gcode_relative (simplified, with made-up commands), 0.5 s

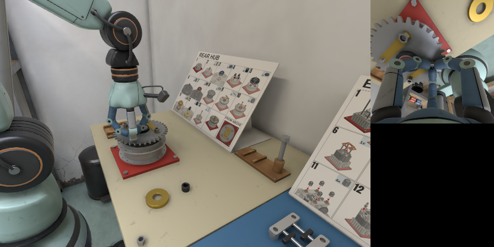R 195 -1 93, -1 0 -100, -95 -31 1, 8, tips 0 -12 133, 11 6 132, -10 6 132. Base. Camera 66 -462 345, 49 76 -42, 84 -54 1

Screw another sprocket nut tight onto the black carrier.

G91 G1 X-0.1 Y0.1 Z0.2 A-0.2 B-0.1 C-6.6 S0.0
M100 (thumb) 0.0 -14.7 11.2
M100 (index) 17.0 11.7 16.8
M100 (middle) -17.9 11.5 19.3
